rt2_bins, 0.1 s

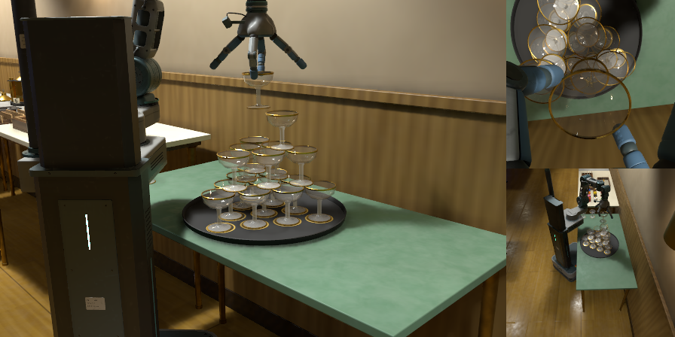R 188 -366 1105, 0 0 -100, 99 -13 0, 84, tips 0 -52 157, 126 0 136, 0 51 158, -126 0 136. Base. Camera -1318 -443 1227, 96 6 -26, 6 -100 -2

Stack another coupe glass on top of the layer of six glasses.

0 128 128 119 128 128 128 144 128 128 128 128 128 128 128 128 128 128 128 128 128 128 128
